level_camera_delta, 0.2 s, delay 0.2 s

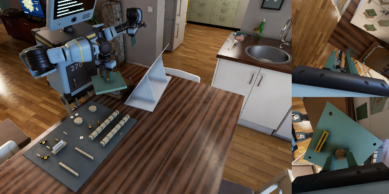R -229 617 946, 0 100 0, 91 0 -41, 31. L -94 563 1337, 1 100 -1, -17 -1 -99, 29. Base. Camera 780, 0 63 78, 100 0 0

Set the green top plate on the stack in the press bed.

R512517565500450500494 L500500500 B500500500
